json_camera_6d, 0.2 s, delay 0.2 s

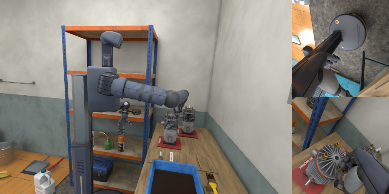R 241 155 1142, -5 98 18, -3 -18 98, 4, tips 18 33 107, 18 60 108, 7 43 74, -10 40 66, -21 39 60. L -157 267 1181, 40 56 -72, 63 -74 -22, 96, tips 15 12 123, 21 -106 124, 4 -106 125, -13 -107 122, -28 -104 102. Base. Camera 602, 5 -98 -18
{"right": {"position": [0.241, 0.155, 1.142], "rotation": [-0.998, -0.048, -0.039, -0.030, -0.180, 0.983], "gripper": 0.004, "thumb": [0.018, 0.033, 0.107], "index": [0.018, 0.060, 0.108], "middle": [0.007, 0.043, 0.074], "ring": [-0.010, 0.040, 0.066], "little": [-0.021, 0.039, 0.060]}, "left": {"position": [-0.157, 0.267, 1.181], "rotation": [0.659, 0.367, 0.656, 0.635, -0.740, -0.224], "gripper": 0.096, "thumb": [0.015, 0.012, 0.123], "index": [0.021, -0.106, 0.124], "middle": [0.004, -0.106, 0.125], "ring": [-0.013, -0.107, 0.122], "little": [-0.028, -0.104, 0.102]}, "base": [0.000, 0.000, 0.000]}

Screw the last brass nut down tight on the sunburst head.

{"right": {"position": [0.241, 0.155, 1.143], "rotation": [-0.998, -0.045, -0.052, -0.043, -0.181, 0.982], "gripper": 0.000, "thumb": [0.019, 0.037, 0.103], "index": [0.019, 0.055, 0.105], "middle": [0.007, 0.043, 0.071], "ring": [-0.010, 0.040, 0.063], "little": [-0.020, 0.039, 0.057]}, "left": {"position": [-0.157, 0.267, 1.181], "rotation": [0.659, 0.368, 0.656, 0.635, -0.740, -0.223], "gripper": 0.096, "thumb": [0.015, 0.012, 0.123], "index": [0.021, -0.106, 0.124], "middle": [0.004, -0.106, 0.125], "ring": [-0.013, -0.107, 0.122], "little": [-0.028, -0.104, 0.102]}, "base": [0.000, 0.000, 0.000]}
